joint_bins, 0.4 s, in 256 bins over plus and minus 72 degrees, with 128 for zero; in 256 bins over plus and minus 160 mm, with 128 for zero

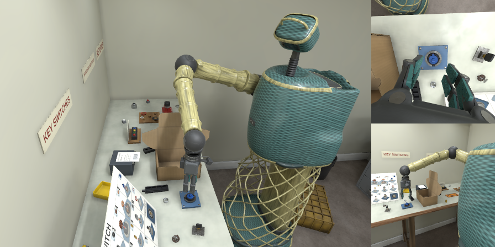R joints 109 -4 70 92 -71 -69 -71, 607 304 99, 1 0 -100, 34 94 0, 56. Torso joints 638. Base. Camera 807 1048 850, -18 -85 -50, -98 18 5

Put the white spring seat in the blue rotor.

133 131 127 116 135 121 144 127 127 128 128 128
